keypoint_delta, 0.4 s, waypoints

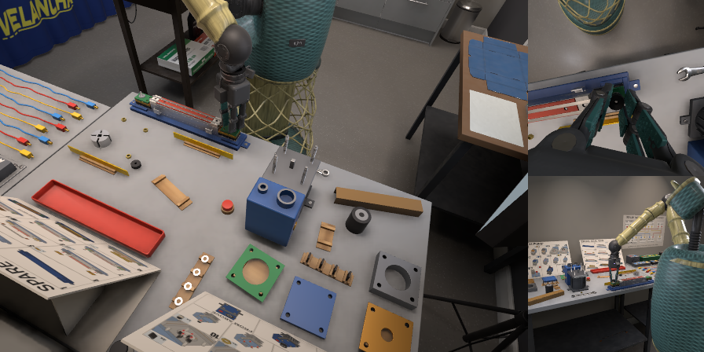R -43 589 664, 0 100 0, 62 0 -79, 22. Base. Camera 668, 6 78 62, 100 -8 0

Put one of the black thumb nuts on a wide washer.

R500506500513499482486499516 B500500500
